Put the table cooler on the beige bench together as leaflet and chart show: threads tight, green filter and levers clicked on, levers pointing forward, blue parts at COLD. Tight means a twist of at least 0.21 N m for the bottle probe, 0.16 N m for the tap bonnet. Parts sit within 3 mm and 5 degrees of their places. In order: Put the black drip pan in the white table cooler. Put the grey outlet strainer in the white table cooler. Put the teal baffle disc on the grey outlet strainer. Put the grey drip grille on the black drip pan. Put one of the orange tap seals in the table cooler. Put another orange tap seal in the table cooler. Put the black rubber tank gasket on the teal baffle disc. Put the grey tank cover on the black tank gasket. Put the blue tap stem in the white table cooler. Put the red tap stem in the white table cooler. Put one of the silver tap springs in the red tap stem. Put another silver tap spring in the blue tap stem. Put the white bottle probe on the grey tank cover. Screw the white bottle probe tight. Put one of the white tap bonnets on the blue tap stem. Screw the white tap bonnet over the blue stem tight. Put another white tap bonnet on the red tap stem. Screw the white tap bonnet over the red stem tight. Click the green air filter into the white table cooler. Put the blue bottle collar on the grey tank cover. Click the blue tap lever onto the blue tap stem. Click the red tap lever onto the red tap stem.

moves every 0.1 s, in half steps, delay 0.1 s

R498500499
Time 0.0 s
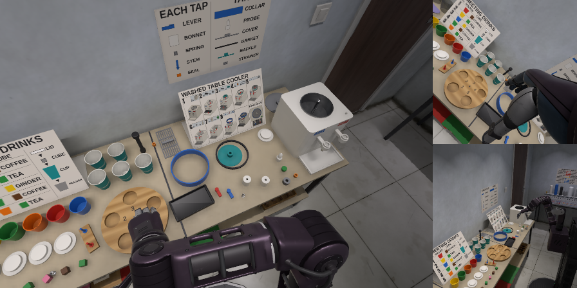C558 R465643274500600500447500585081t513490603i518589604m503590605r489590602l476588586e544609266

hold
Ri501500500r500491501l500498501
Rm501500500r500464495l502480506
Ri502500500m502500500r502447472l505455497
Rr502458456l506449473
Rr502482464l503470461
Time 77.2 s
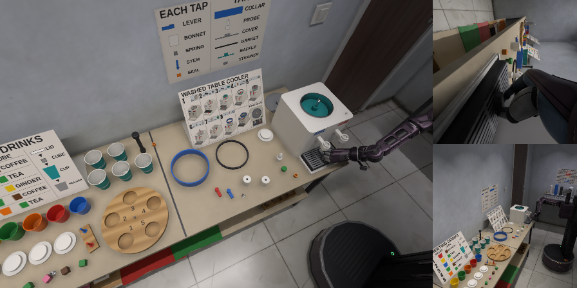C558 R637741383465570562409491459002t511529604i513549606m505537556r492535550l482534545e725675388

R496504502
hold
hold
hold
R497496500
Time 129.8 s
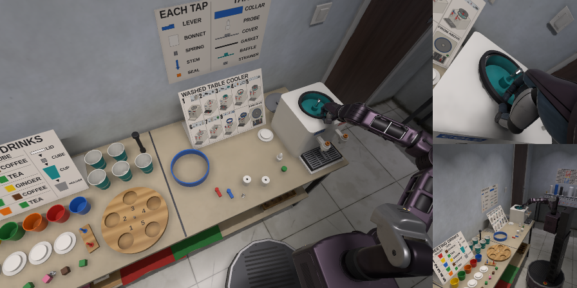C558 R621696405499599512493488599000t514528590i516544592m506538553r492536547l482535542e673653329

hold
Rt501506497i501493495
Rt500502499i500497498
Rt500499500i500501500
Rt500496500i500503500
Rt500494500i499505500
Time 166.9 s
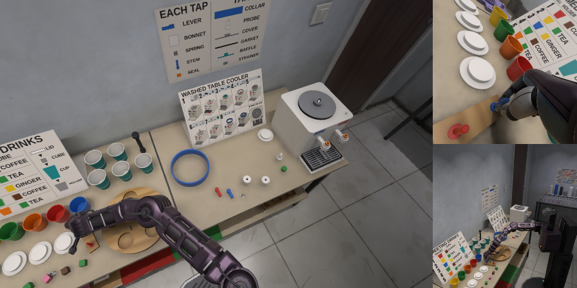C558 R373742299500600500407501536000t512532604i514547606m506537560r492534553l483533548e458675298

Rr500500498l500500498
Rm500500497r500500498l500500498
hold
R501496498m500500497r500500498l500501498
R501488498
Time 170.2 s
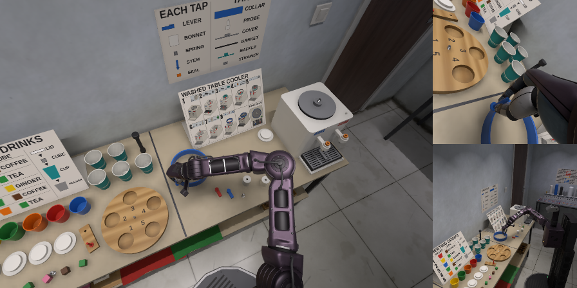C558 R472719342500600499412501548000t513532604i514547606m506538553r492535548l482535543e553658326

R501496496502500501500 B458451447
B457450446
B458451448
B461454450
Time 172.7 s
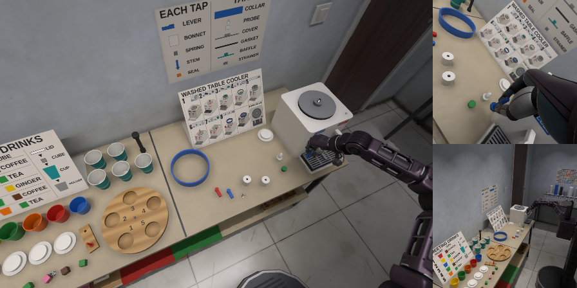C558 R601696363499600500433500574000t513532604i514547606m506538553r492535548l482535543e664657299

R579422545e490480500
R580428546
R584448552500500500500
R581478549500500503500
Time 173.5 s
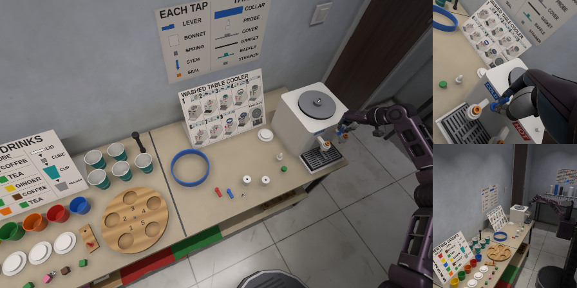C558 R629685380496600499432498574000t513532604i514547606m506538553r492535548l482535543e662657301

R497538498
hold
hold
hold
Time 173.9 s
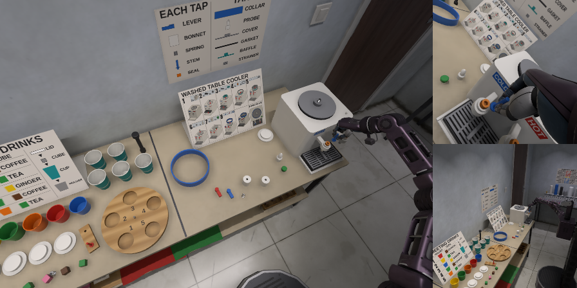C558 R629695380495600499433497574000t513532604i514547606m506538553r492535548l482535543e664661301

R485504496502500501500t502508497i501490496r499501499
R474508495
R478510496
R490508497
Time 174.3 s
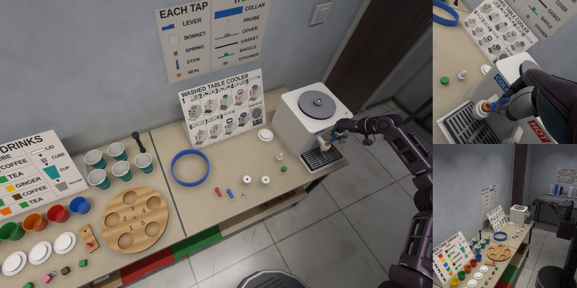C558 R627696380495600500433496574000t514531604i514546605m506538553r491536547l482535543e664661301

R497506498
hold
hold
R498498496
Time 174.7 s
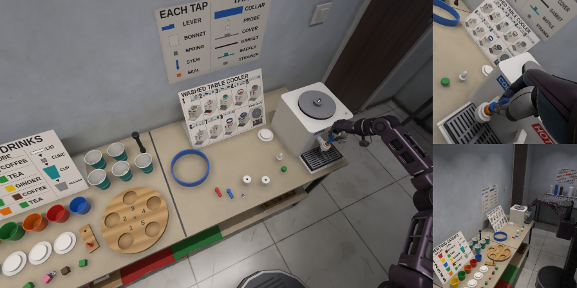C558 R626697380495600500433496574000t514531604i514546605m506538553r491536547l482535543e664662301

hold
R500498497
R500500497503500500500
R498502496508500496500
R498504496508500496500
R498506496t500509498
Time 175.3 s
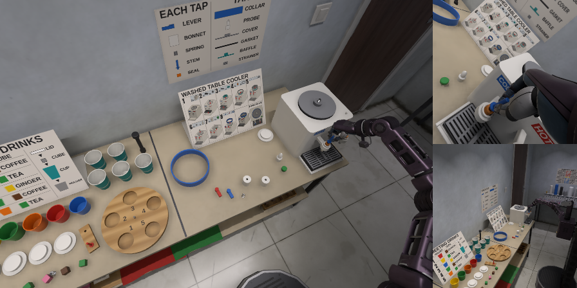C558 R626698379496600502433495574000t514531604i514546605m506538553r491536547l482535543e665662300

R498510496
R498512499
R498510499
Rt500510496
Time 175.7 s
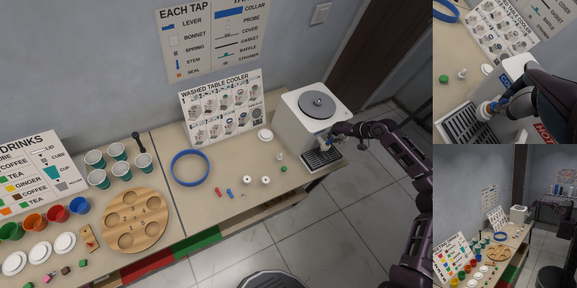C558 R626700379496600504432495574000t514531605i514546605m506538553r491536547l482535543e666663299

hold
hold
hold
R500498497t500507498i501493498
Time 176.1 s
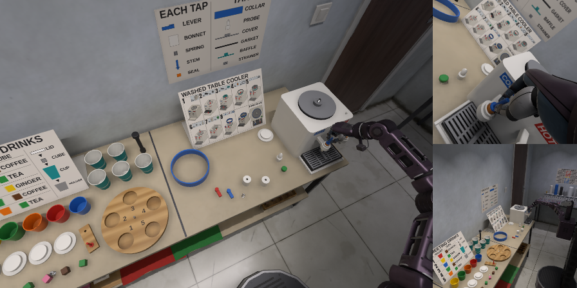C558 R626700379496600504432495574000t513531604i514546605m506538553r491536547l482535543e666663300

Rt500502499i500498499
Rt500499500i500501500
Rt500497500i500503500
Rt500495500i499505500
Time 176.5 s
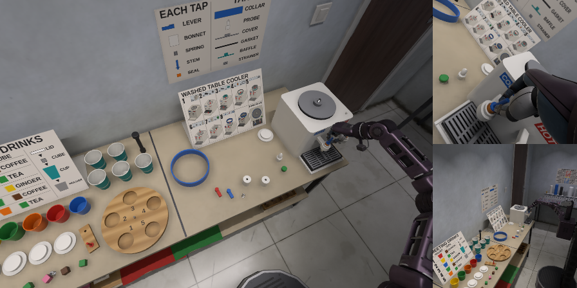C558 R626700379496600504432495574000t513530604i513547605m506538553r491536547l482535543e666663299

Rt500493500i499508500m500498503r500499504l500500502
Rt500495500i499506500m500499503r500499503l500499503
Rm500499506r500498505l501498505
Rr500500503
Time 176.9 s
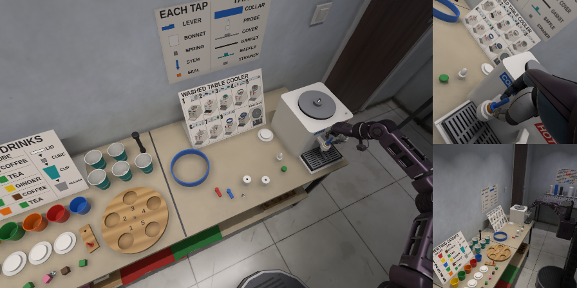C558 R626700379496600504432495574009t513524604i513555605m506537555r491535550l482535545e666663299

Rr500501503l500500502
Rm500500502r500500502l500500501
Rl500500501
Rm499500502l500500501
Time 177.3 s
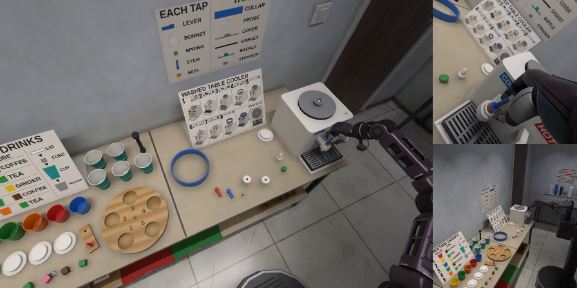C558 R626700379496600504432495574010t513523604i512556605m506536560r491534554l482533549e666663299

Rr500500501l500500501
Rm500500502
hold
R498488499t500499500i500501500r500499501
R498468499
R500442497
R498416496e484464501
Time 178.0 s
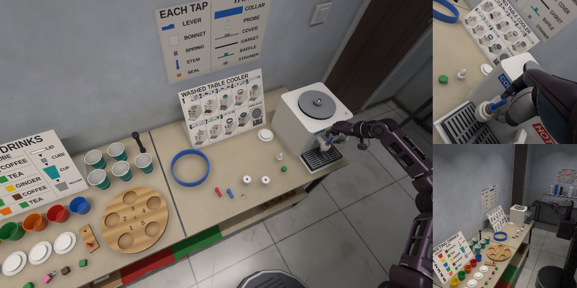C558 R626698380496600504433494574011t513522604i513557605m506536562r491534556l482533550e666662300

R489404494e478454503
R472406491500502497500
R447444484
R420506479498502499500
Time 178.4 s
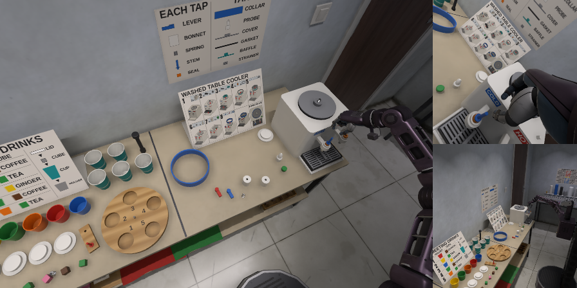C558 R624680379497600504433495574012t513522604i513557606m506536562r491534556l482533550e662654300

R408556475
R407580474500502500500
R409586474500502500500e486510512
R409586474
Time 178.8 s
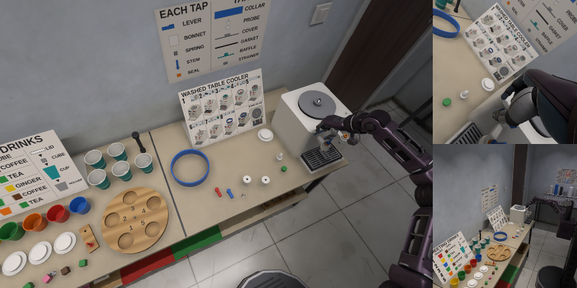C558 R607687375498600503434496575012t513522604i513557606m506536562r491534556l482533550e660655302

R411584475
R411586475498502499500
R411586475
R411586475
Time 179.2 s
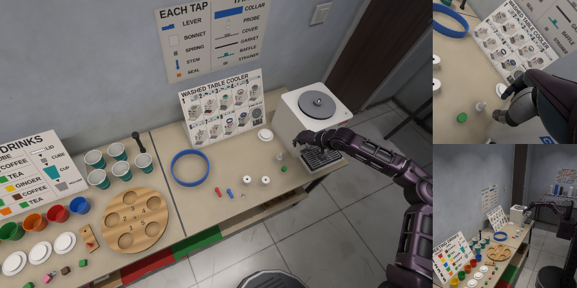C558 R589705370499600503435497576012t513522604i513557606m506536562r491534556l482533550e653657306

R430566479
R464532488e474504511
R489508494
hold
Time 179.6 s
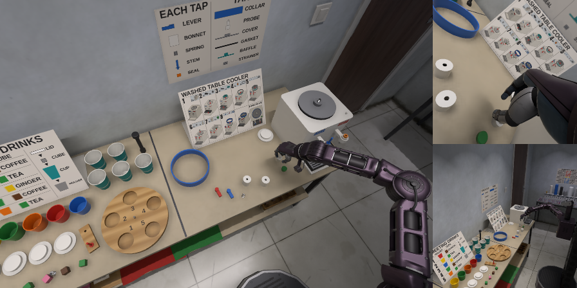C558 R575718366499600502435498576012t513522604i513557606m506536562r491534556l482533550e644659310

hold
hold
B503505506
B507515516
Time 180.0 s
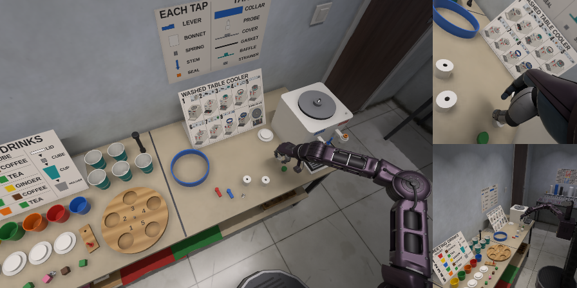C558 R575719366499600502435497576012t513522604i513557606m506536562r491534556l482533550e644659310

B512526528
B516535538
B520543547
B522550555
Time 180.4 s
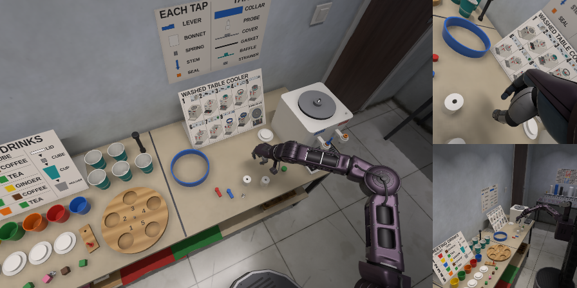C558 R545718364498600502428497569012t513522604i513557606m506536562r491534556l482533550e624659314

B524555560
B525559563
B526559564
B525558563
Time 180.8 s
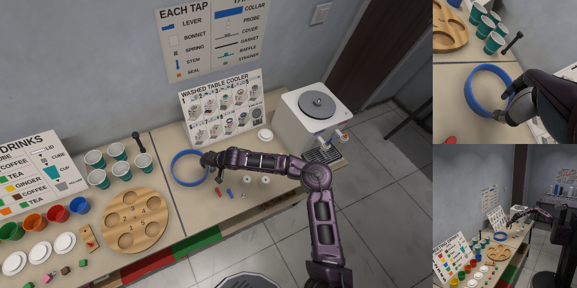C558 R490719352498600502416497555012t513522604i513557606m506536562r491534556l482533550e578659317

B524555560
B522550555
B519543547
B516535539
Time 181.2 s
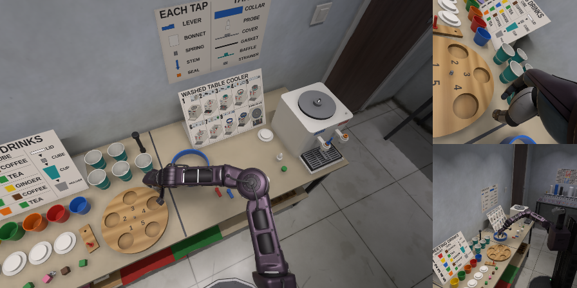C558 R440719331498600502408497539012t513522604i513557606m506536562r491534556l482533550e532659312

B512525528
B507515516
hold
hold
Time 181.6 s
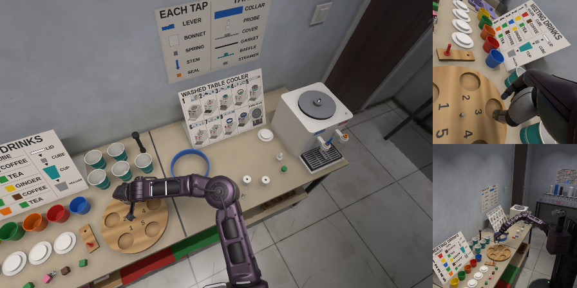C558 R420719319498600502405497532012t513522604i513557606m506536562r491534556l482533550e510659306

hold
hold
hold
hold
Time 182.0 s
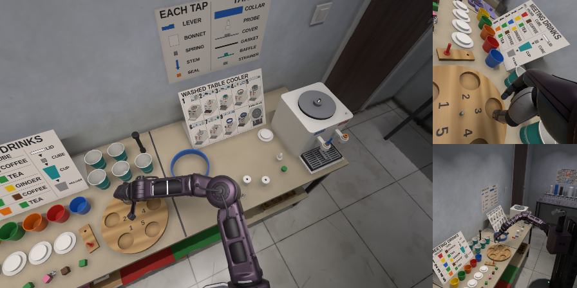C558 R421719320498600501405497532012t513522604i513557606m506536562r491534556l482533550e510659306

hold
R467502467
R433508436498502499500
R414510419
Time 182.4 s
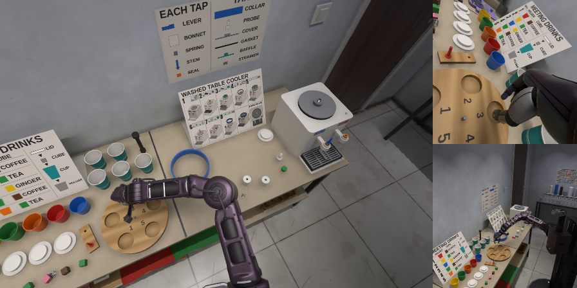C558 R417719316498600501405497532012t513522604i513557606m506536562r491534556l482533550e507659306

R415510420501502498500e411496462
R418510420501502498500e411498455
R418508420500502500500e412504450
R417508421498502499500e414512444
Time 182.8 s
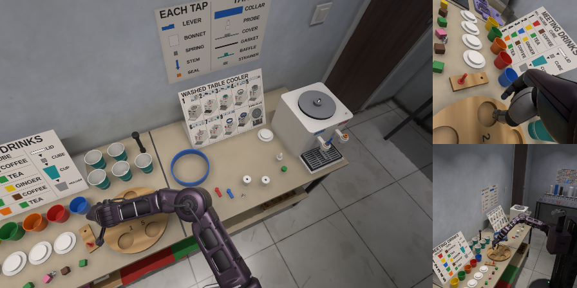C558 R400721300499600501406499534012t513522604i513557606m506536562r491534556l482533550e489659298

R420512424
R439526441500502500500
R462538464
R485528483
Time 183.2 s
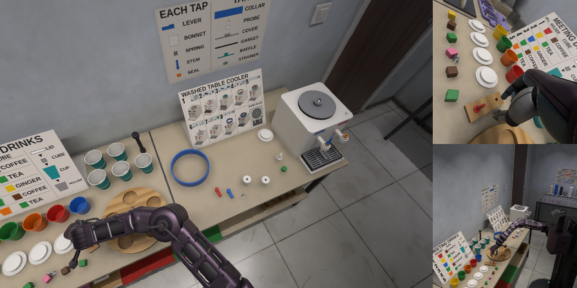C558 R385726287501600500406501535012t513522604i513557606m506536562r491534556l482533550e473662287

R495512494
hold
hold
hold
R498522499
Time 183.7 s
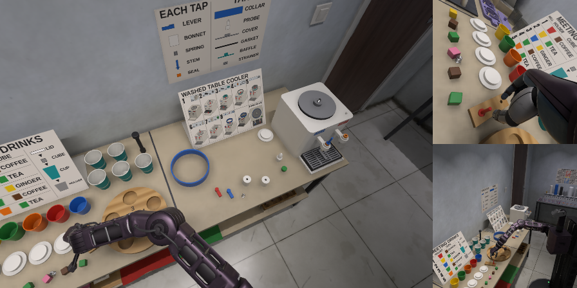C558 R384728286500600500406500535012t513522604i513557606m506536562r491534556l482533550e470665285

R498546499e494540501
R498556499
R500552500
R501538498
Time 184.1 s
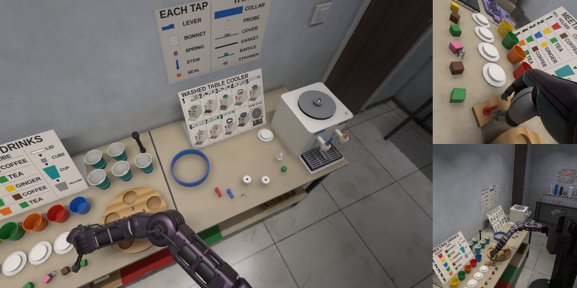C558 R384736286500600500406500535012t513522604i513557606m506536562r491534556l482533550e470671285

R501526498
R500512497
hold
hold
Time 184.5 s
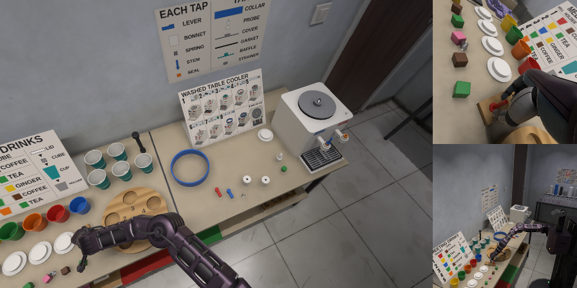C558 R384742286500600500406500535012t513522604i513557606m506536562r491534556l482533550e469675285

hold
Rt500505500i501494500
hold
Rt500505500i501494500
Rt499504500i500494500
